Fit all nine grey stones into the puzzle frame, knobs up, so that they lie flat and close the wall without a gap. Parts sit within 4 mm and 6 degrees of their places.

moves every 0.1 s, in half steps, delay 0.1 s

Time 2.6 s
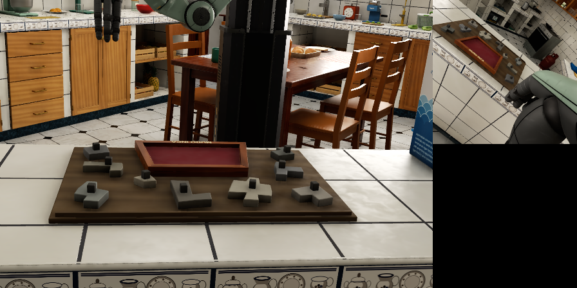C518 R427542625500600500519500402115t519487648i527625649m505626650r484626645e484530680

hold
B503500500
B510500500
B520500500
B530500500
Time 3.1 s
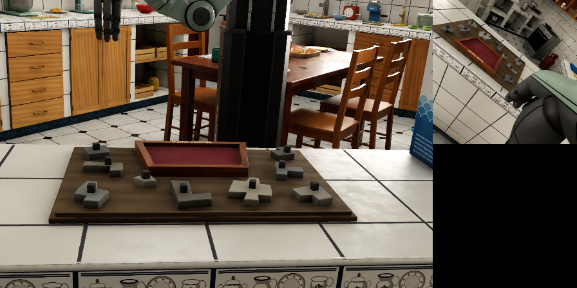C518 R428541623500600500519500402115t519487648i527625649m505626650r484626645e484530678

B539500500
B546500500
B552500499
B555500499
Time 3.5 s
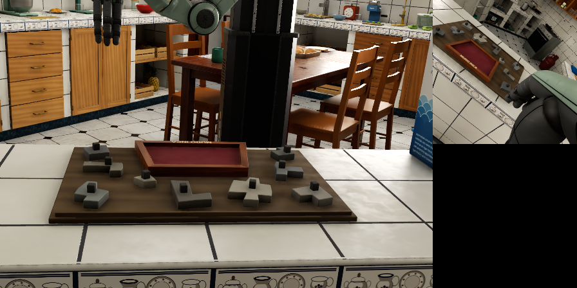C518 R432542601500600500519500402115t519487648i527625649m505626650r484626645e489530656

B557500499
B558500500
B556500500
B552500500
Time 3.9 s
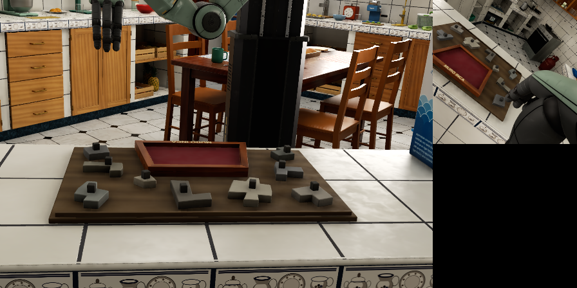C518 R436542579500600500519500402115t519487648i527625649m505626650r484626645e492530637

B547500500
B541500500
B532500499
B523500499
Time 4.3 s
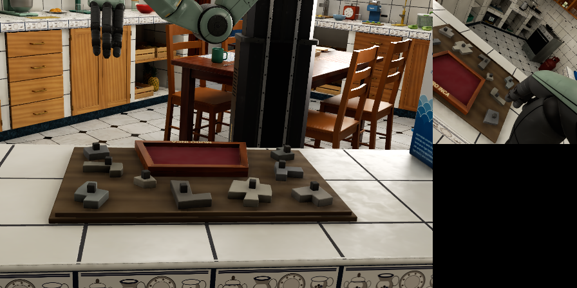C518 R440542558500600500519500402115t519487648i527625649m505626650r484626645e497530613

B513500500
hold
hold
hold
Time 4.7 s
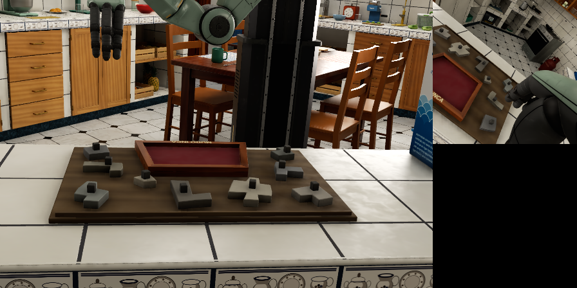C518 R441542555500600500519500402115t519487648i527625649m505626650r484626645e497530610

hold
hold
hold
hold
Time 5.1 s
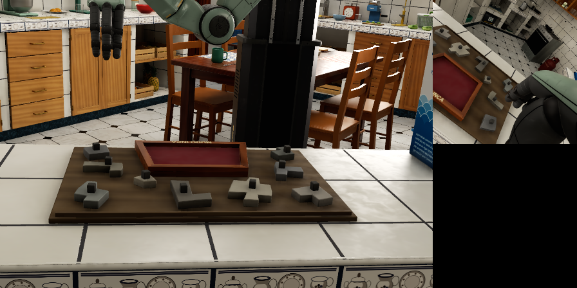C518 R441542555500600500519500402115t519487648i527625649m505626650r484626645e497530610

hold
hold
Ri498500500m500485500r500494501
Ri495500500m500453488r500468498
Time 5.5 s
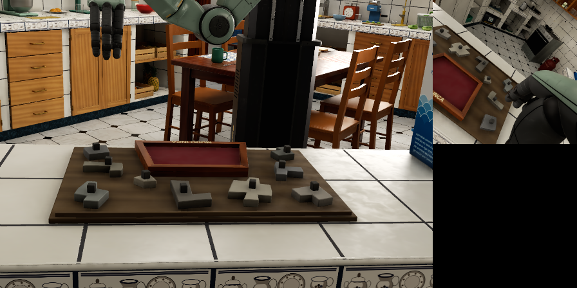C518 R441542555500600500519500402115t519487648i527625649m505623650r484625646e497530610

Ri493500499m502433460r501430472
Rm503446443r503431442
Rm503474454r506460442
Rm501494477r504490465
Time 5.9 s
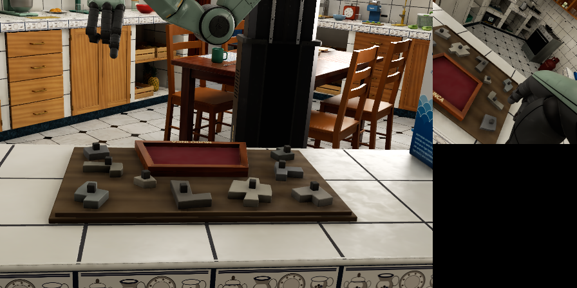C518 R441542555500600500519500402084t519487647i520625648m507555603r487551605e497530610

Rm500499493r499498489
Rr499500494
R501500498t500502501i499491502
R502502494t500506501i499488502r500501497
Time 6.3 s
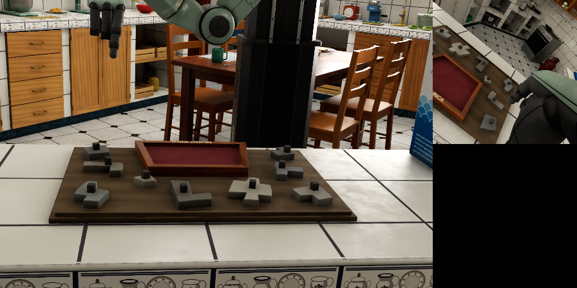C518 R441542555500600500519500402083t519487647i520625648m508553590r486548582e497530610

R505506487500498500500t500509501i500486501
R509514476500496500500t500511501i500488500
R512520466500496500500t500509501i500489500
R517524455500494500500t500506499i500490500
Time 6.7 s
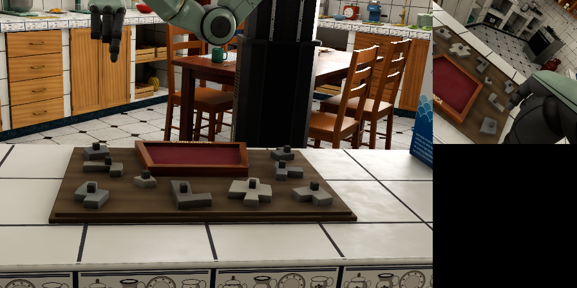C518 R442545550500600500521500402060t520500650i519606650m508553589r487549580e499531608

R519528447500494500500t500505498i500489500
R520528446500494500500t500507499i500489500
R520530446499494502500t500509500i500489500
R520530446499494502500t500510500i500489500
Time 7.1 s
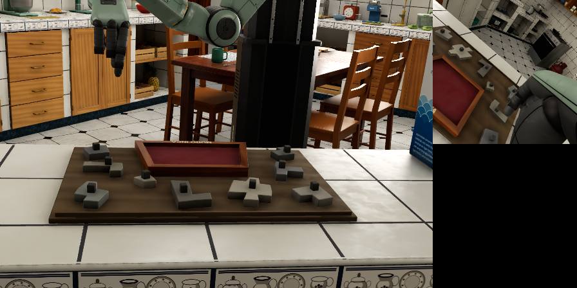C518 R446550540500600501526500403048t520506649i519594650m508553589r487549580e501531604

R520528446498492499500t500511500i501489500
R520528446498492499500t500511500i501490500
R519528447499494502500t499511500i500495500
R520528446499494502500t500511500i500496500
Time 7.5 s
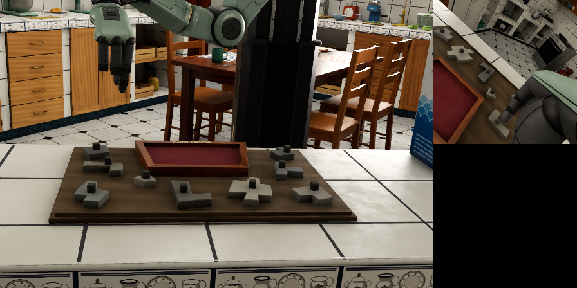C518 R450557527501600501531500405029t520519649i520582650m508553589r487549580e503530598

R520528446498494499500t500511500i500498500
R520528446498494499500t501500500
R518530445499494502500t501507499i501490498m500500498r500500498
R520530446499494502500t500501500i499500500m500500501r500500499
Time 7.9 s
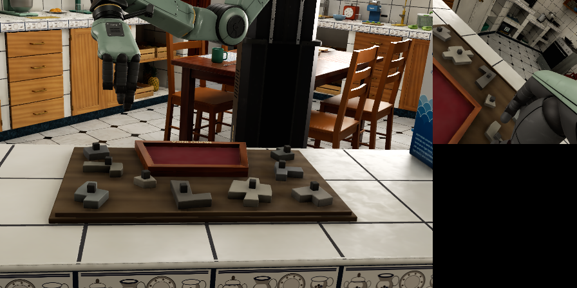C518 R454564515501600500536500407019t520527649i521579650m508553589r487549580e505528592

R519528447497492501500t500505500i500502500m500500501
R519528447497492501500t500502500i500501500m500500501
R520528446500494500500t501511497i502490497m500500497r500500498
R518528445500494500500t500501500i500501500m500500499r500500501
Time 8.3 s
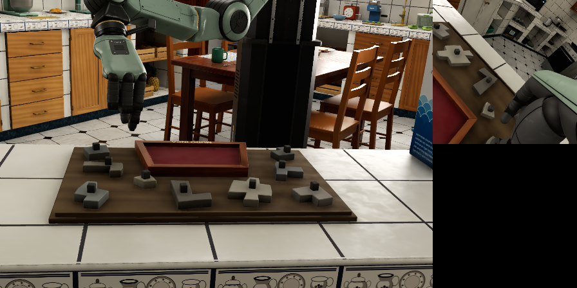C518 R459570503500600500541500409014t520532648i521577650m508553590r487549579e505525586

R518530445497494501500m500500501
R519528447497494501500t499496502m500500502
R519524449499494502500i499503501
R516520457499494502500
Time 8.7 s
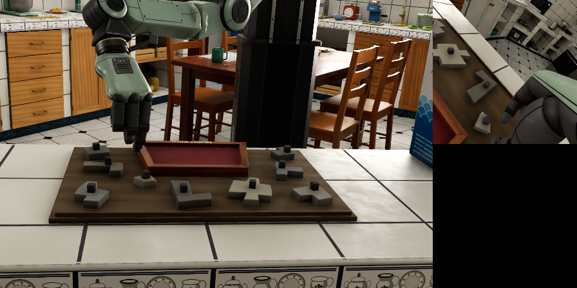C518 R463577491500600501546500411013t520533649i521578650m508553590r487548580e505518577

R512514466
R508512477498498499500
R504508489
hold
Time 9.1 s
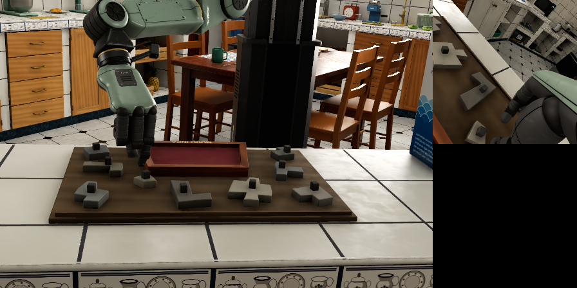C518 R465580484500600501548500412014t520533649i520579650m508553590r487549580e503510571

R500500500
hold
hold
R514522509500498500500t500504500i500497500
R525540518t500507500i501494500
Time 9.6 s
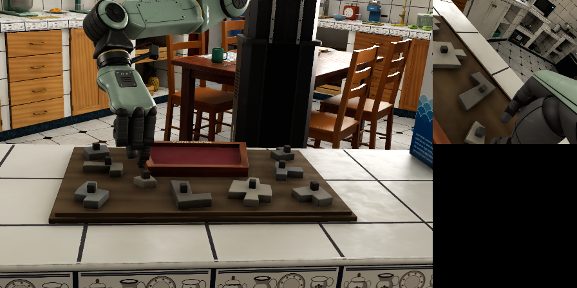C518 R466582484500600500548500412013t520533649i520579650m508553590r487549580e504511571

R522538517500498500500
R510524508t500506500i501494500
R503514503t499506500i500495500
R500508500i500495500
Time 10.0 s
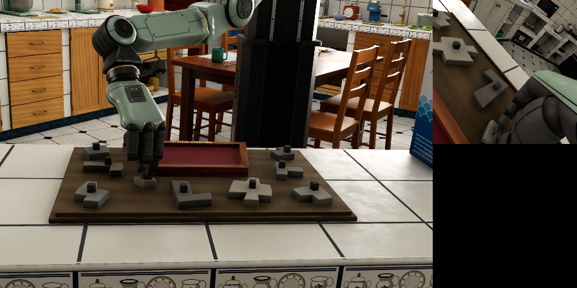C518 R469588487500600500549500413003t520540649i522572650m508553590r487549580e506515573

R500504500t500501500
Rt501504498i501495498m500500499r500500499
Rt501509497i501492497m500500496r500500497
Rt502512496i502490496r500500496
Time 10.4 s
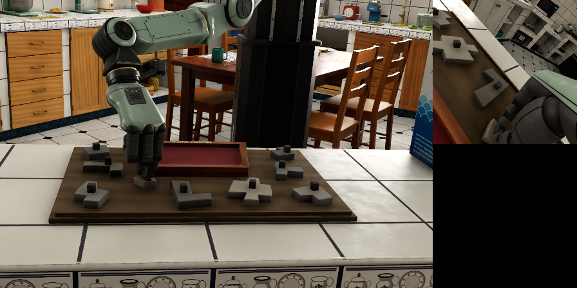C518 R469589486500600500549500413001t519541649i521570650m508553589r487549579e506515573

Rm500500496
Rt501511497m500500496r500500497
Rt501510497m500500496r500500497
R502492501t501509497i501491497m500500496r500500497
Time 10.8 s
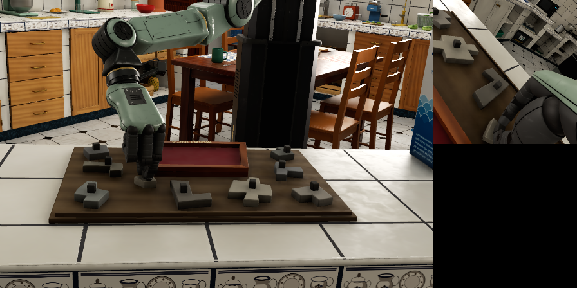C518 R469589486500600500549500413000t520543649i522570650m508553584r487549575e506515573

R501482503m500500496r500501497
R507470509499502502500i501492498r500501497
R515460518500504500500t501508498m500500497r500501497
R524464528500508500500m500500497r500501497
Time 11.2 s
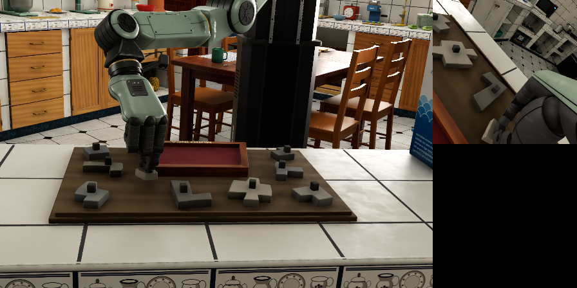C518 R470584488500600500548500412000t520543648i521570650m508553579r487550571e508518575

R528470534500510500500m500501497r500501497
R531476537501510498500r500501498
R534478540501510498500r500501498
R540486549501512498500
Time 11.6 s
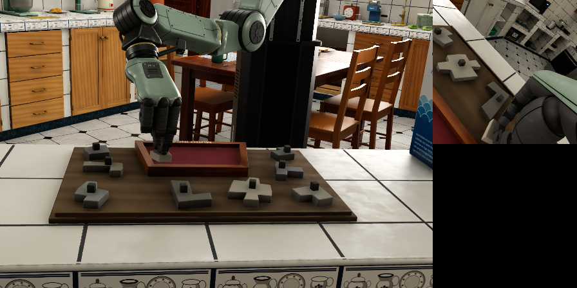C518 R477577495500600499542499409000t519543649i522570650m508554576r487551568e515530583

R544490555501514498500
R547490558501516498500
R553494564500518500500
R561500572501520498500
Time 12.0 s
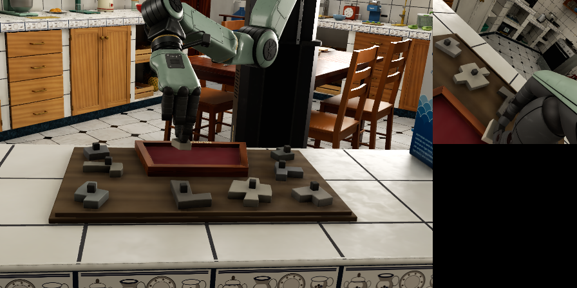C518 R487575507500600499531499405000t519543649i522570650m508554576r487551567e526542595

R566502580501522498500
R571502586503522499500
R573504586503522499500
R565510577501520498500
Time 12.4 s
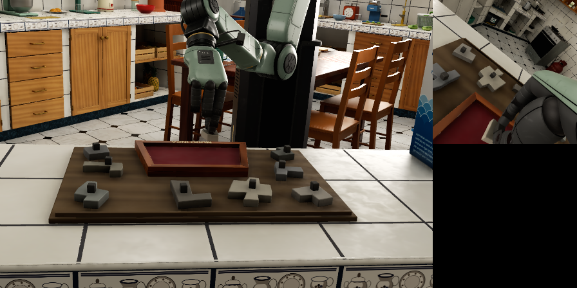C518 R502575525500600499514499401000t520543649i522570650m508554576r487551567e542552612

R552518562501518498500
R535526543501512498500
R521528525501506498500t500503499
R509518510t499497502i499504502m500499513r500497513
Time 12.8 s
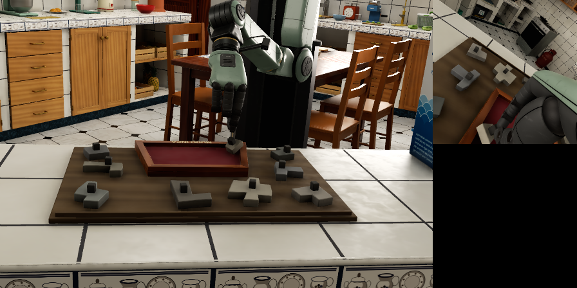C518 R512580538501600498502498400000t520548647i522564649m508554576r487551567e558556630

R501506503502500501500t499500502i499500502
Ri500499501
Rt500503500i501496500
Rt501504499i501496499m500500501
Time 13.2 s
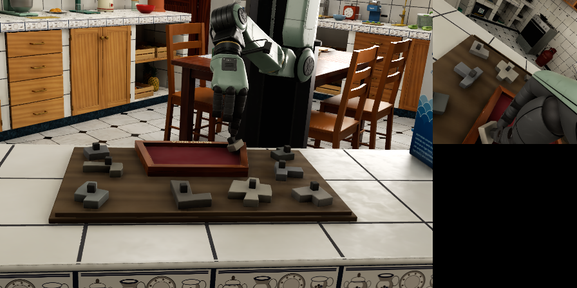C518 R512581538500600499502499400000t519547649i522565651m508553589r487548580e558556630

R497492501501504496500t500501499i500500499
R493484502503510492500t500493500i499507500
R487486501506520485500t500486500i498517501
R480496503508530477500t500486500i498513500
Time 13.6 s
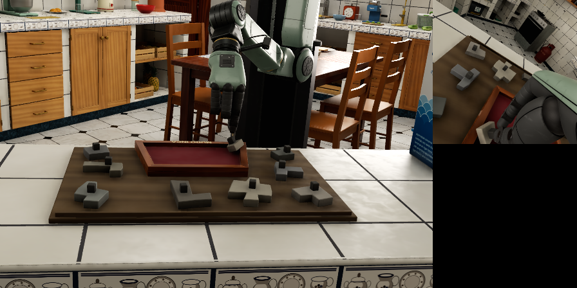C518 R511578539504600500496500400000t520545649i522568650m508553589r487548580e557556629

R471500504508542467500
R466502507507552458500
R467506509504548461500i500501500
R473510509501540468500
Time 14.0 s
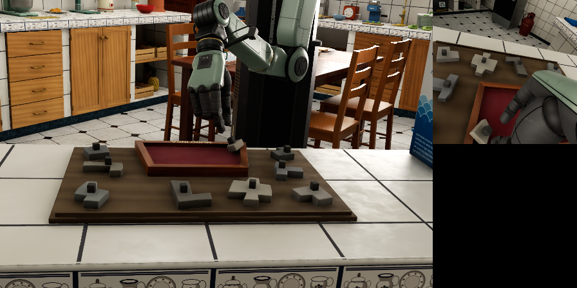C518 R505579540535594498461512409013t520533649i520578650m508553589r487548580e551555625

R483512506499528478500
R490512503499516487500
R497508503500508494500
hold
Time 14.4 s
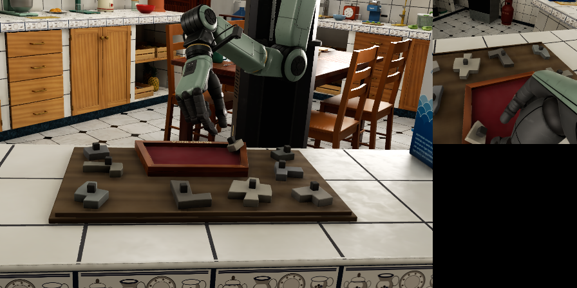C518 R503581541546589491450518415013t520533649i521579650m508553589r487548580e551555626

R500500500
hold
R503500499t500502500i500498500
R518508492t500505500i501495500
R536518483t500505500i501494500
